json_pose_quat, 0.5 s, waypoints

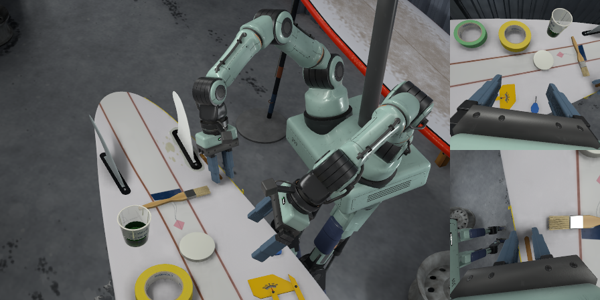R 435 123 1026, -4 37 -93, 99 13 1, 30. L 485 415 1139, 54 -20 -82, -35 -94 0, 93. Camera 889 1076 2061, -32 -67 -67, -92 39 5
{"right": {"position": [0.435, 0.123, 1.026], "rotation": [0.140, -0.646, -0.739, -0.130], "gripper": 0.030}, "left": {"position": [0.485, 0.415, 1.139], "rotation": [0.053, 0.938, -0.169, 0.297], "gripper": 0.093}}

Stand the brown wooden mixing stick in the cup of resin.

{"right": {"position": [0.435, 0.123, 1.023], "rotation": [0.140, -0.647, -0.739, -0.125], "gripper": 0.000}, "left": {"position": [0.485, 0.415, 1.138]}}
